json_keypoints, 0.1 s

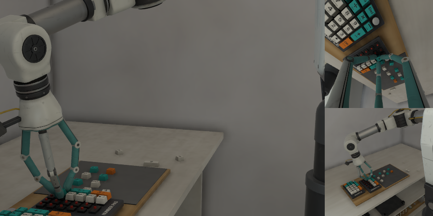R 520 7 51, -9 -27 -96, 41 -89 21, 14, tips 0 -14 199, 10 6 199, -13 6 199. Base. Camera 138 891 399, 20 -96 -20, -98 -20 1
{"arm": {"points": [530.9, 38.4, 166.0, 513.3, 21.7, 47.3, 527.4, -8.4, 54.3], "thumb": [0.0, -14.3, 199.1], "index": [10.3, 5.7, 198.5], "middle": [-12.5, 6.3, 198.8]}, "base": [0.0, 0.0, 0.000]}

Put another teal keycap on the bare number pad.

{"arm": {"points": [532.2, 42.4, 161.5, 514.5, 15.9, 45.2, 524.8, -5.5, 51.1], "thumb": [0.0, -10.7, 197.8], "index": [7.3, 3.7, 197.5], "middle": [-7.5, 3.3, 196.8]}, "base": [0.0, 0.1, 0.000]}
